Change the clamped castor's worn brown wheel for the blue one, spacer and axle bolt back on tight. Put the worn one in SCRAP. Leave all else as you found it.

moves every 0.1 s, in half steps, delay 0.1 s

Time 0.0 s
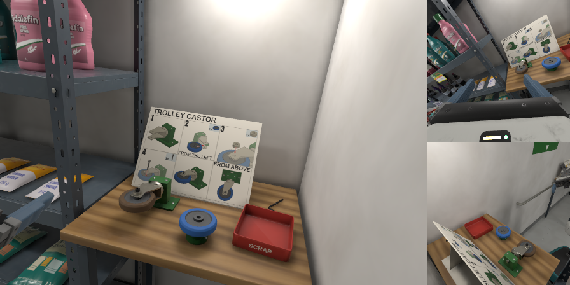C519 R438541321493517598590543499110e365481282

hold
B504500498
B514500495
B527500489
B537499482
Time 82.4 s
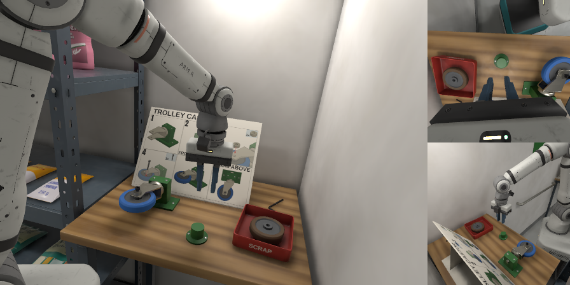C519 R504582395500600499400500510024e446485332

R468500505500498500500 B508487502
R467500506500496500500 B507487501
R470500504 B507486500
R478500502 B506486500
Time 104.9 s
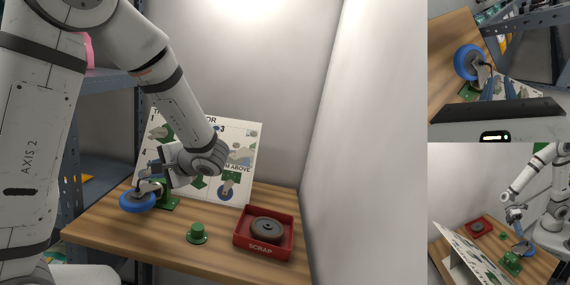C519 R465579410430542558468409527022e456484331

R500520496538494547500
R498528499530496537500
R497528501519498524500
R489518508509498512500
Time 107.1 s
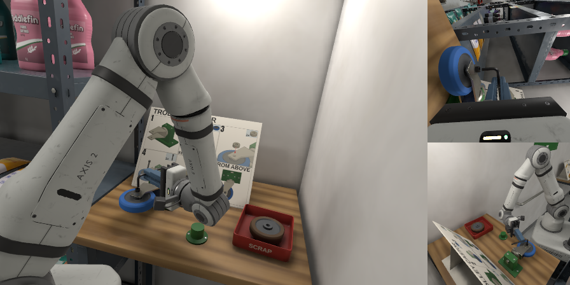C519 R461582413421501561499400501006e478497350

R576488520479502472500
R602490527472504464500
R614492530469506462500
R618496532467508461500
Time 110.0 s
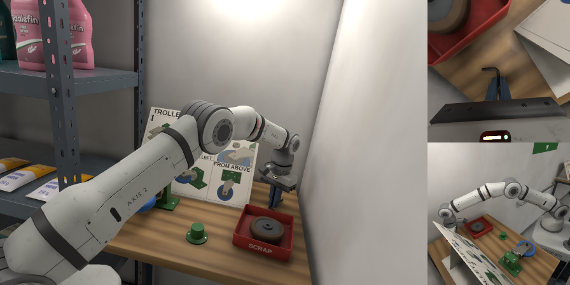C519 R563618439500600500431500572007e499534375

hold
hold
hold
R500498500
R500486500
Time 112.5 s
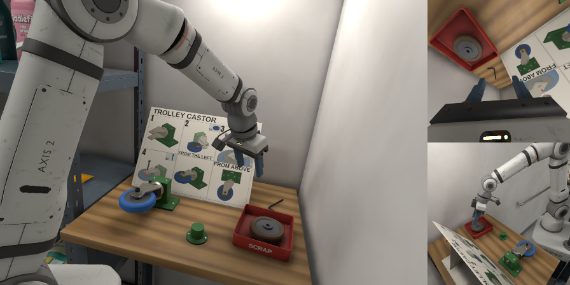C519 R535576420528591531431497572060e460486337

hold
hold
hold
hold
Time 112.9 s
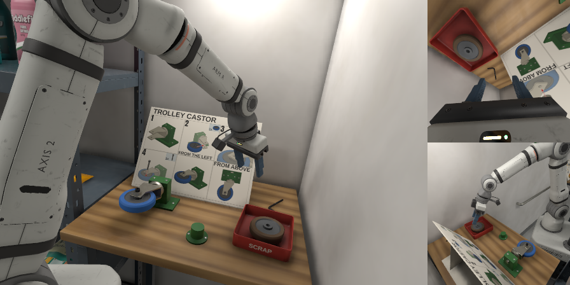C519 R535576420528591531431497572060e460487337

hold
hold
hold
hold
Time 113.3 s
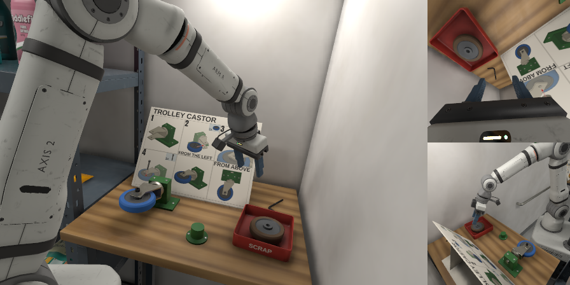C519 R535576420528591531431497572060e460487337

done
